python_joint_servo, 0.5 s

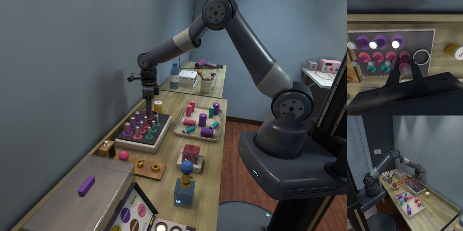R joints 35 53 67 0 60 -29, 511 -316 910, 0 0 -100, -10 -100 0, 29. Torso joints 528. Base. Camera 527 545 1344, -13 -87 -48, -99 13 4
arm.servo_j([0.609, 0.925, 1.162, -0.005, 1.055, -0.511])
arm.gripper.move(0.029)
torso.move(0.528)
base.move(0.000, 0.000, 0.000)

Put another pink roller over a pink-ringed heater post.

arm.servo_j([0.613, 0.946, 1.162, 0.004, 1.039, -0.519])
arm.gripper.move(0.044)
